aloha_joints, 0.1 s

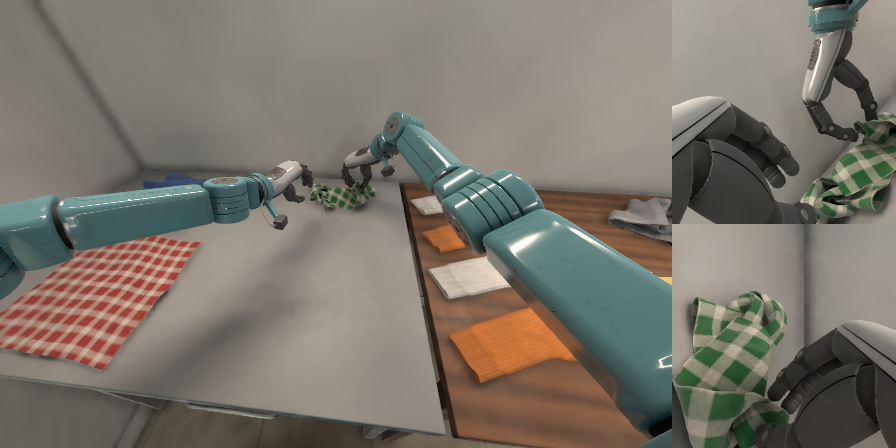R joints 92 6 -33 23 56 -63 -55, 771 -164 868, 19 -9 -98, 59 80 4, 21, tips 15 29 124, 21 65 125, 4 65 125. L joints 103 27 -103 88 12 -25 84, 691 -4 916, 47 -35 -81, -65 48 -59, 26, tips 15 -27 125, 21 -67 125, 4 -67 125. Torso joints 190. Base. Head -9 43. Camera 202 -12 1248, 72 -11 -68, -15 -99 0
[1.794, 0.468, -1.791, 1.542, 0.216, -0.431, 1.464, 0.27, 0.015, -0.027, 0.125, 0.021, -0.067, 0.125, 0.004, -0.067, 0.125, 1.601, 0.100, -0.571, 0.399, 0.983, -1.101, -0.958, 0.22, 0.015, 0.029, 0.124, 0.021, 0.065, 0.125, 0.004, 0.065, 0.125, 0.190, 0.000, 0.000, 0.000, -0.151, 0.751]

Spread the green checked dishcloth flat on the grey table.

[1.794, 0.468, -1.790, 1.541, 0.216, -0.431, 1.464, 0.26, 0.015, -0.026, 0.125, 0.021, -0.067, 0.125, 0.004, -0.067, 0.125, 1.601, 0.100, -0.571, 0.398, 0.983, -1.101, -0.958, 0.14, 0.015, 0.033, 0.124, 0.021, 0.061, 0.125, 0.004, 0.060, 0.125, 0.190, 0.000, 0.000, 0.000, -0.149, 0.751]
